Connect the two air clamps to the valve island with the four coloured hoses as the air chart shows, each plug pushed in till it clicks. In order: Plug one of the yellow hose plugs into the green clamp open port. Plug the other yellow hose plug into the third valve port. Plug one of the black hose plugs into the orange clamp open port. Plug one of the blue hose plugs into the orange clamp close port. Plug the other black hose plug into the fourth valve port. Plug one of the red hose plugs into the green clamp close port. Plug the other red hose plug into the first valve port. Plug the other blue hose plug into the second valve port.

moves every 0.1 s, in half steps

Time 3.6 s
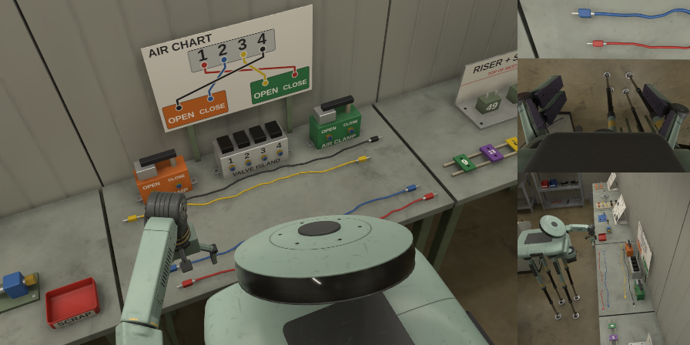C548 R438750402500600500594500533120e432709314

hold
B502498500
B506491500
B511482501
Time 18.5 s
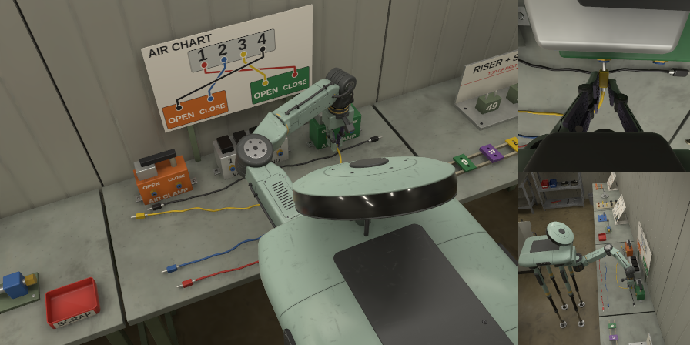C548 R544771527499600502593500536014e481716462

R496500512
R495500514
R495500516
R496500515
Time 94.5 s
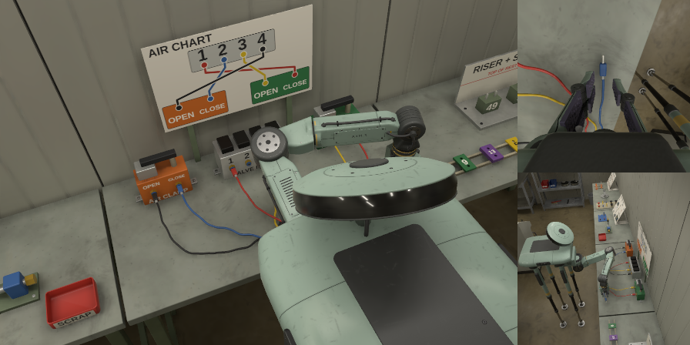C548 R582769474500600501549500413030e492715467

R496550502500502500494
R497552500
R497544500500500500500
R500530500e496510502
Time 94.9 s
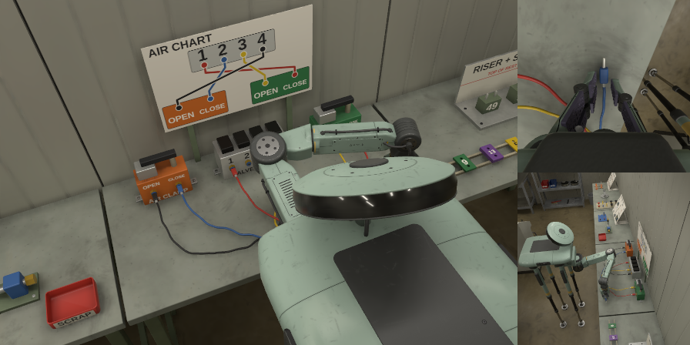C548 R581779475500600500548500412024e491721468

R500520500500500500476e500502500
R500508500
hold
R500500500
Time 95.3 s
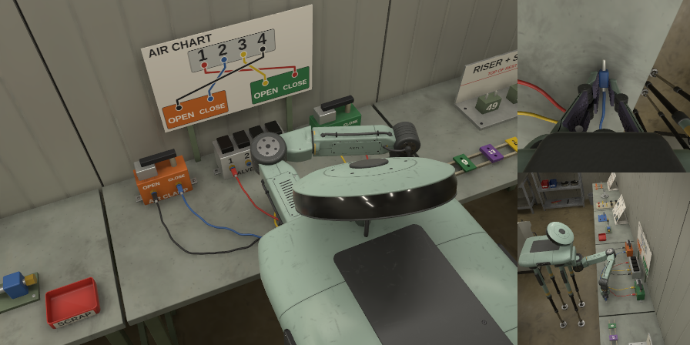C548 R581782475500600500548500412014e491721468

hold
hold
hold
hold
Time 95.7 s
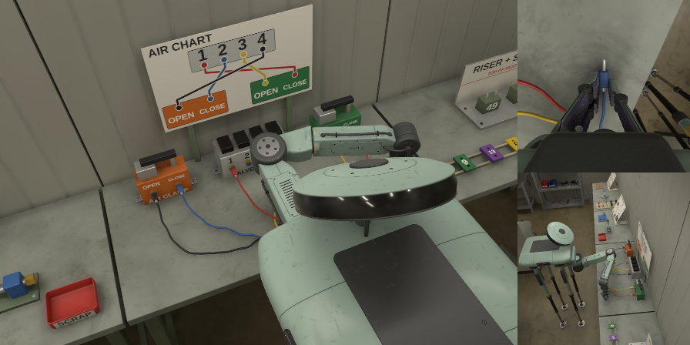C548 R581782475500600500548500412014e491721468

R500488500500498500500
R500474500500496500500
R499454502500494500500
R494438501500490500500
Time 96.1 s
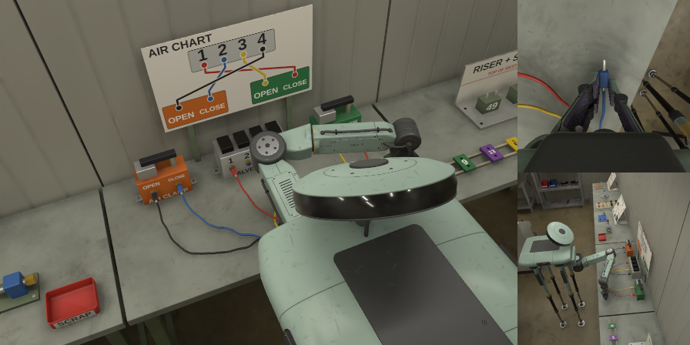C548 R581777475500600500550500414014e491719468

R476434502499482502500e482464481
R452442506499474502500e462466471
R425462513500466500500e434480458
R398478515500458500500e412492443
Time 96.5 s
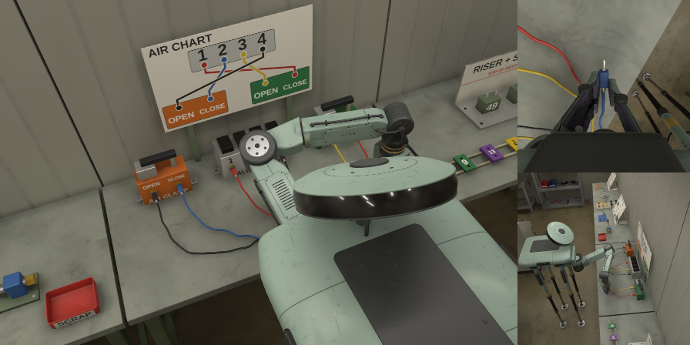C548 R571765476500600501565500424014e483713461

R382492516500454500500e402498431
R374500517500452500500e404502422
R373504519500450503500
R370504519500450503500
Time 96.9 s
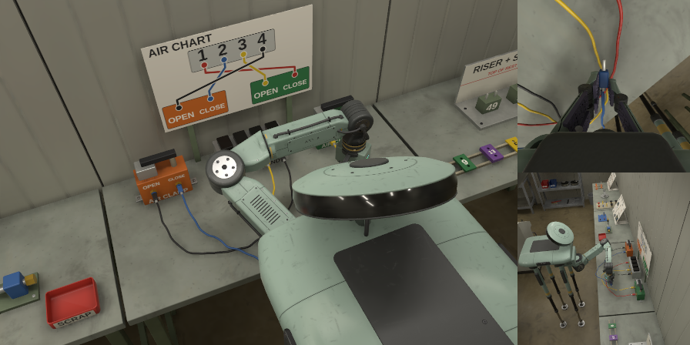C548 R545764479500600501588500452014e462713445

R370502519502450501500e428510410
R371502518500450500500e438508410
R371502518500450500500e448506413
R373502519502452501500e459504419
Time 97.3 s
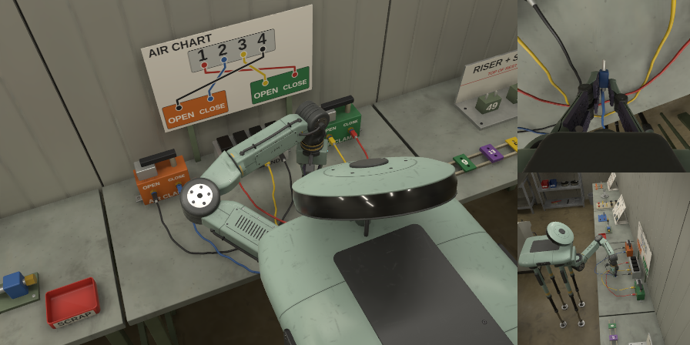C548 R517764483501600501599500487014e448716425

R371502520502452501500
R371504520502452501500
R385510526502456501500
R403518532500464503500e491506476
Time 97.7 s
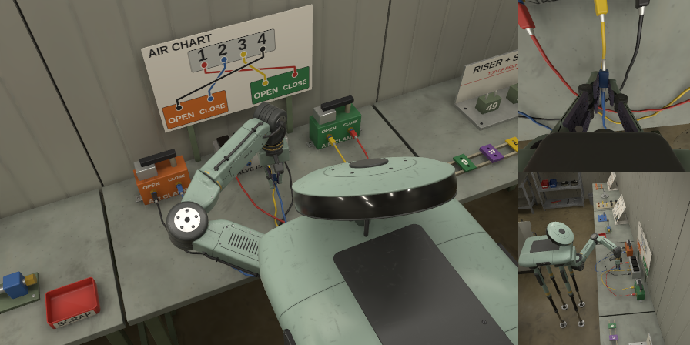C548 R491766487500600503598499522014e442719411

R427526540500476503500e497508498
R451526545502486501500e502508514
R472522544502494501500
R487514538
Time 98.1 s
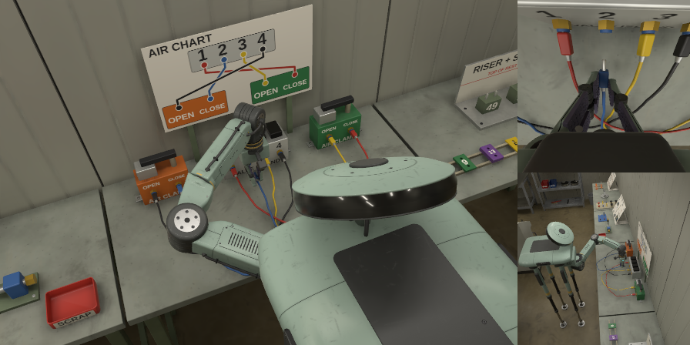C548 R478771496500600502594500534014e442721413

R493508525
R496502515
R500500507
R502500504
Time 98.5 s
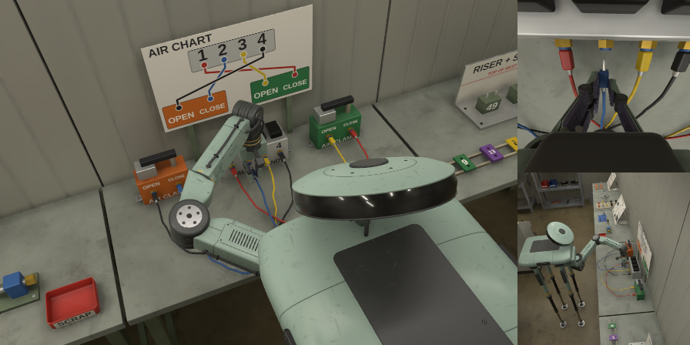C548 R477772500499600503594500534014e442722416

R500500503
hold
hold
hold
R500500503
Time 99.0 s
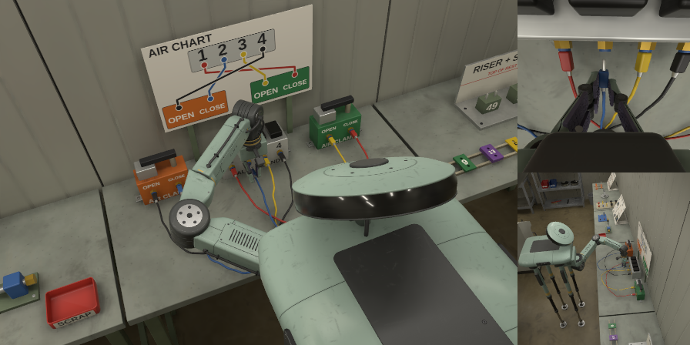C548 R477772500499600503594500534014e442722416

R500500507
R497500510500498500500
R496500512
R497500510
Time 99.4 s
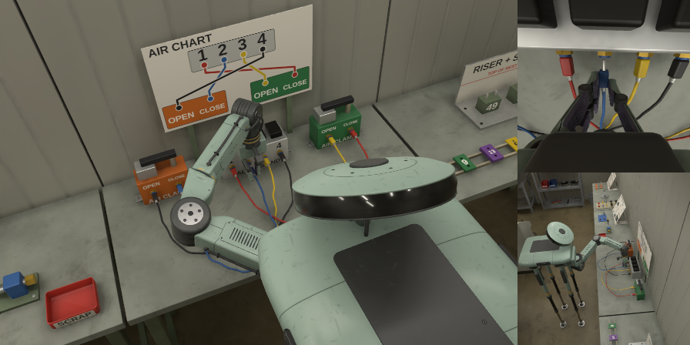C548 R477772502499600503594500535014e443722418

R497500510
R496500512
R496500512
R496500512
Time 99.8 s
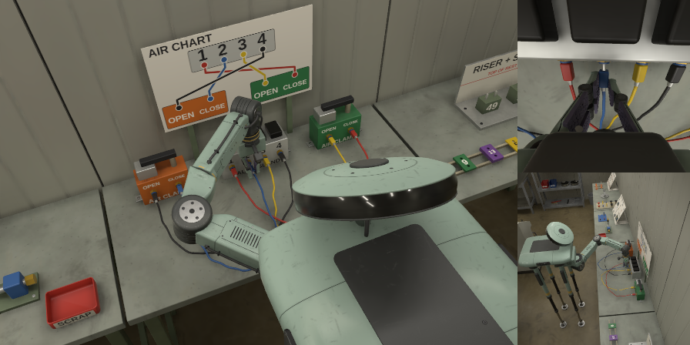C548 R476772504499600502594500535014e444722420

R495500514
R494500515
R495500514
R494500518
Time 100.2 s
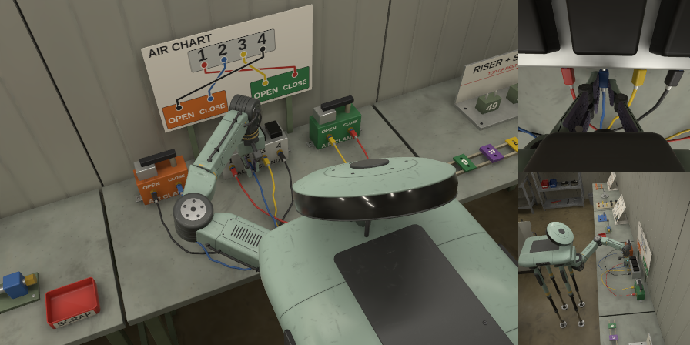C548 R476771505499600501594500535014e444722421

R491500521
R493502520
R495502514
hold
hold
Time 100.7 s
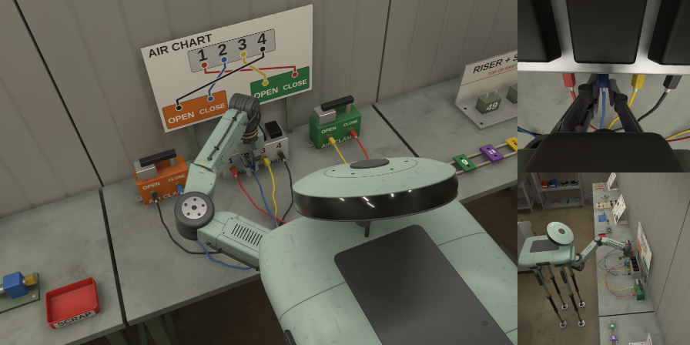C548 R475771506500600501594500535014e445723422

R497502508
R499502502e497494490
R500500500e499490492
R501500496
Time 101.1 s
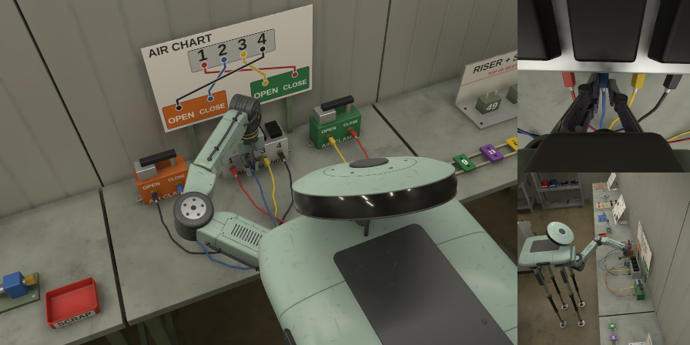C548 R475772506499600502594500535014e444722421

hold
hold
hold
R500500500500500500500
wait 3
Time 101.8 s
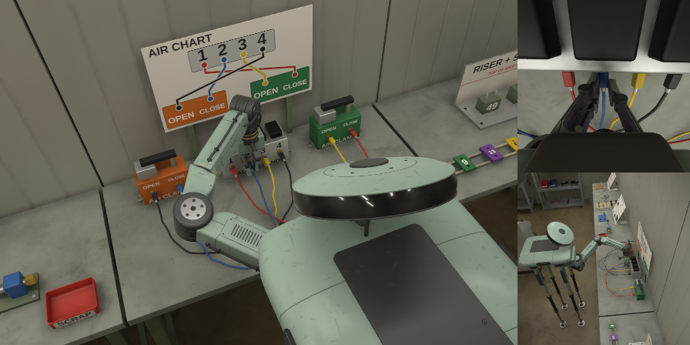C548 R475772506499600503594500535014e444722421

R501500498500500500516
hold
hold
hold
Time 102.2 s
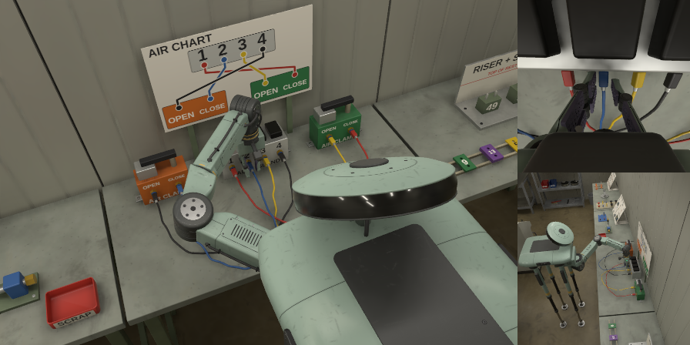C548 R476772506499600503594500535029e444722421

hold
hold
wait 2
R501490496
R503480490498500499500
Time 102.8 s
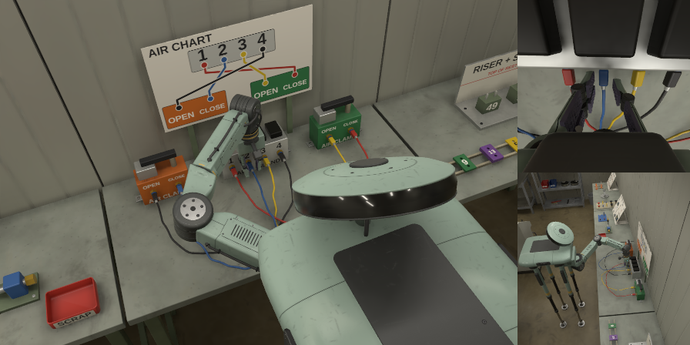C548 R476770506499600503594500535030e444721421

R509464479496502499500
R514454468496502499540
R523448450498502499540e497470470
R532448434498502499540e496468459
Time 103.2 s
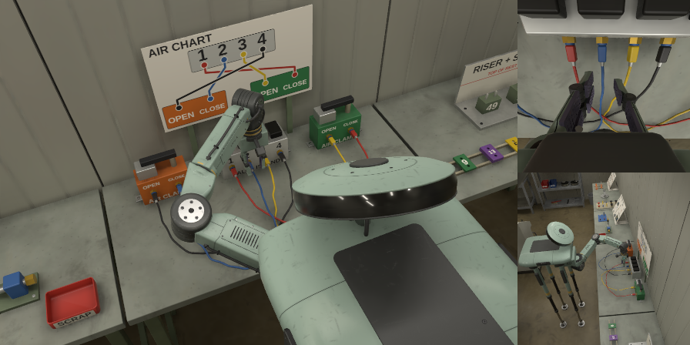C548 R480761497500600501594500533037e444717417

R541452420497502500540e495470451
R546458409498500499534e494476448
R550462405498500499500e494478442
R550462405e497478445
